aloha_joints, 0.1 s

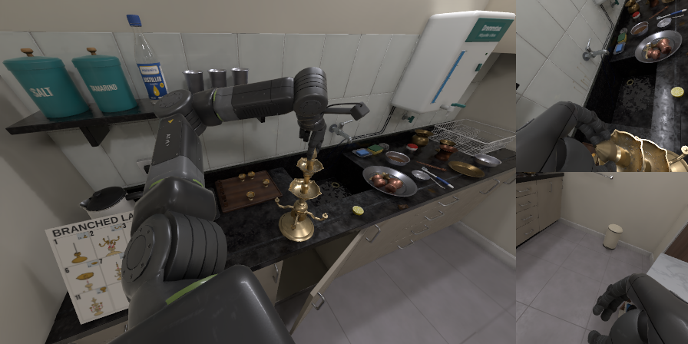R joints 87 123 -99 63 138 -69 -50, 96 -732 221, 9 32 -94, 96 -27 0, 19, tips 15 30 124, 23 64 125, 7 64 125, -10 40 66, -22 39 59. L joints 129 72 -109 117 74 -89 70, 426 367 382, 0 0 -100, -88 -48 0, 25, tips 14 -27 124, 24 -69 126, 6 -64 124, -10 -40 57, -22 -41 52. Torso joints 381. Base. Head 57 38. Camera 35 72 666, 43 66 -62, 84 -54 0
[2.254, 1.253, -1.903, 2.044, 1.290, -1.555, 1.230, 0.26, 0.014, -0.027, 0.124, 0.024, -0.069, 0.126, 0.006, -0.064, 0.124, -0.010, -0.040, 0.057, -0.022, -0.041, 0.052, 1.513, 2.150, -1.726, 1.101, 2.410, -1.200, -0.870, 0.20, 0.015, 0.030, 0.124, 0.023, 0.064, 0.125, 0.007, 0.064, 0.125, -0.010, 0.040, 0.066, -0.022, 0.039, 0.059, 0.381, 0.000, 0.000, 0.000, 0.998, 0.663]

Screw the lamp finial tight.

[2.228, 1.143, -1.905, 2.012, 1.277, -1.738, 1.566, 0.25, 0.015, -0.026, 0.124, 0.024, -0.062, 0.125, 0.007, -0.066, 0.124, -0.010, -0.040, 0.067, -0.021, -0.040, 0.059, 1.513, 2.151, -1.726, 1.102, 2.410, -1.200, -0.870, 0.20, 0.015, 0.030, 0.124, 0.023, 0.063, 0.125, 0.006, 0.064, 0.125, -0.010, 0.040, 0.065, -0.022, 0.039, 0.059, 0.381, 0.000, 0.000, 0.000, 0.998, 0.663]
